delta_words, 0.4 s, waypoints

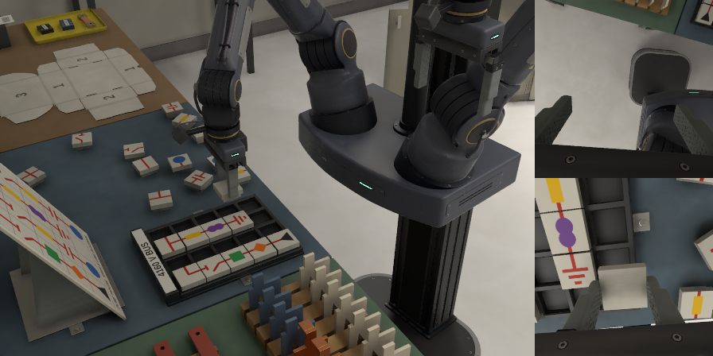R -111 773 1084, 0 100 0, -44 0 90, 47. L 261 456 861, 0 100 0, -60 0 80, 110. Base. Camera 850, -2 57 82, 100 4 0

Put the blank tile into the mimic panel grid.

R right 64 down 11 near 35 ccw 1 close 10 L right 0 tipaway 0 B500500500
